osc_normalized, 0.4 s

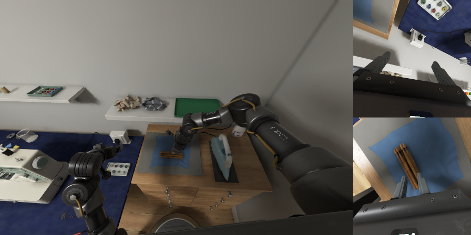R 520 -28 953, 14 25 -96, 91 -42 3, 27. L 467 308 1108, 69 15 -71, -21 98 1, 110. Base. Head -5 45. Camera 131 -7 1643, 70 -6 -71, -9 -100 0

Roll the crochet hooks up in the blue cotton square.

[-0.090, -0.055, 0.007, 0.033, -0.057, -0.392, 0.52, 0.000, 0.000, 0.000, 0.000, 0.000, 0.000, -1.00, 0.000, 0.000, 0.000, 0.000, 0.000]
